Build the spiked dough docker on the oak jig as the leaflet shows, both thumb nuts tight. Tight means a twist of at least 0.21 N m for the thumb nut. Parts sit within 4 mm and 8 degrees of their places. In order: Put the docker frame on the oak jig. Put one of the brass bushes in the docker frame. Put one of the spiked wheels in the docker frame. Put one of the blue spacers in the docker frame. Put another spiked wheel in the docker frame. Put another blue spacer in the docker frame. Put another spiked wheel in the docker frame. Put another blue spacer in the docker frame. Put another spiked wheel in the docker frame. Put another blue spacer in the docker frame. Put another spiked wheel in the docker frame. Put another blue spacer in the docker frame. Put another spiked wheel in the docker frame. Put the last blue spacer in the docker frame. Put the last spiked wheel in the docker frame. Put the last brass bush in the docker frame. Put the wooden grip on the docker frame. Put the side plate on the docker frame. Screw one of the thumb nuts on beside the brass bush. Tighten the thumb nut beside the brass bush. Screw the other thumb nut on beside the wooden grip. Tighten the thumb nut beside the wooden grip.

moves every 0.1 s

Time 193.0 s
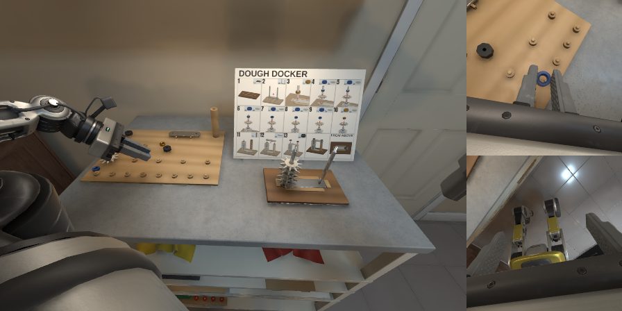C540 R565533269500600500582501443110e614510227 L441580348567571522532500405020e383522270 E535540

L552487498500505500500
L552488498500504500500
L552488497500503499500
L551488496e507503527
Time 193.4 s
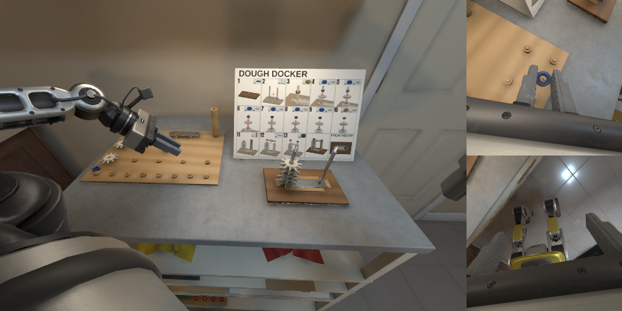C540 R565533269500600500582501443110e614510227 L465575347568571518526500403020e385521281 E535540

L551488496e509506530
L552488496500498500500
L552487495500497500500
L551487494500496499500
